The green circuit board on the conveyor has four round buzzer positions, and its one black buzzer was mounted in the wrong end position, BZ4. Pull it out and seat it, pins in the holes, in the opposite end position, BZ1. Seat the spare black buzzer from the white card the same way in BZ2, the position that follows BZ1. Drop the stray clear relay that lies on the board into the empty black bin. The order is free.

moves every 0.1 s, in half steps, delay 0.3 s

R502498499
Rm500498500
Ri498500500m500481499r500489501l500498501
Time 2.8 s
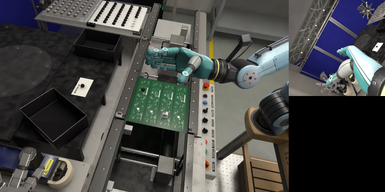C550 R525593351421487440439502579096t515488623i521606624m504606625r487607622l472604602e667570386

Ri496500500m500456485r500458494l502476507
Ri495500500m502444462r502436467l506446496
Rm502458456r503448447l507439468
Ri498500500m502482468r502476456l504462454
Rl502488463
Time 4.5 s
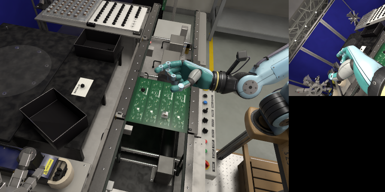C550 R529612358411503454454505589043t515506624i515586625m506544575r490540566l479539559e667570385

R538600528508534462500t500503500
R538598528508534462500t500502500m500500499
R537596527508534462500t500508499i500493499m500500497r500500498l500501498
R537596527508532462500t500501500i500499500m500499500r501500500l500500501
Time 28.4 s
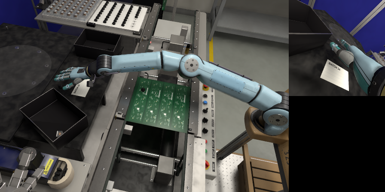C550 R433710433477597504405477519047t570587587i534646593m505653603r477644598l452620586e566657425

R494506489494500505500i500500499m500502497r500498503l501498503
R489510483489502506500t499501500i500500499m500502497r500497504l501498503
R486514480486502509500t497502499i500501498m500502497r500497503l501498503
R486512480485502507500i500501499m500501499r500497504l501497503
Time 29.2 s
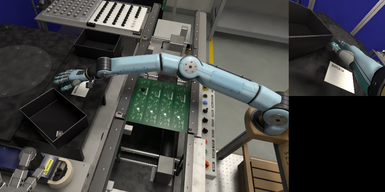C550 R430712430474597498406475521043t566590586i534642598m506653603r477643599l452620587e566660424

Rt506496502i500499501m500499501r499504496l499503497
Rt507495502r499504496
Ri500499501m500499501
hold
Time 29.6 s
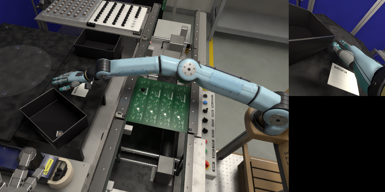C550 R429713429473596495406474523041t562593585i534644596m506654602r478640603l453616591e565662423

R500502500
R497518500502500499500
R496534498503498497500
R496546498
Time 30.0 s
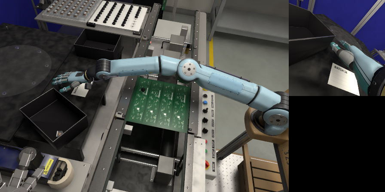C550 R429714429472596495406474522045t568588587i534643598m506653603r477644599l452620587e565662423

R496548498503498497500
R497542497
R499536498
R500526500
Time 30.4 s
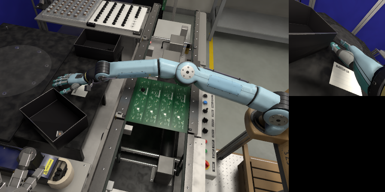C550 R428718429473596496406475522045t568588587i534643598m506653603r477644599l452620586e564666421

R502518499
R502510499
hold
hold
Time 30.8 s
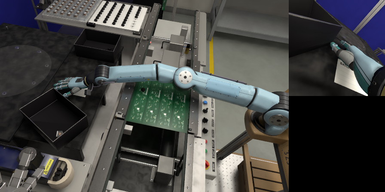C550 R428724429474597496405475521045t568588587i534643598m506653603r477644599l452620586e563672419

hold
Rm500499501
R505498496r501499501
R508496491
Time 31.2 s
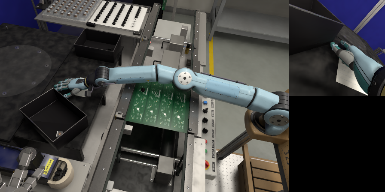C550 R428726429474596496405475521045t568588587i534643598m506654602r477644598l452620586e562673419

R511496488m500498502
R514496489
R515498490499500498500m499499501
R515496490499498498500
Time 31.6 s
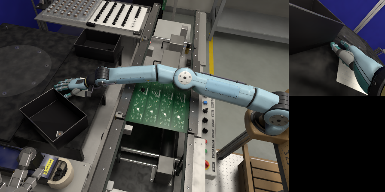C550 R428726428474596497405475521045t568588587i534643598m506653602r477644598l452620586e563672419

R514496489497498497500
R515496490497496497500
R515496490499496496500
R512496493r501499501
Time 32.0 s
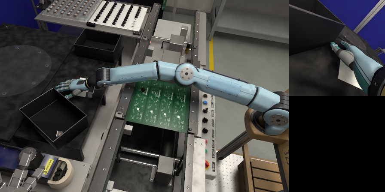C550 R430726426474597496405475521044t568588587i534643598m506652603r477644598l452620586e564667423

R508496494
R505496496499500498500
hold
Rm499500501
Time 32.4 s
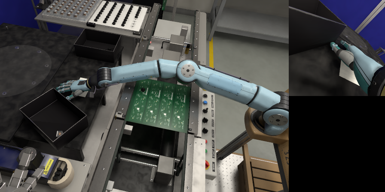C550 R432725425476597495405477519045t568588587i534643598m506652603r477644598l452620586e565665425

hold
hold
Rm499499501
Rm498500500
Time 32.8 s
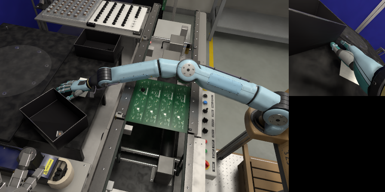C550 R432725425476597495404478519045t568588587i534643598m506653603r477644598l452620586e565664425

R508498494499498498500r502500501
R516494487498496494500m499499501
R525490483495494491500m499499501
R528488480496492488500m499498501r501500500e509476511
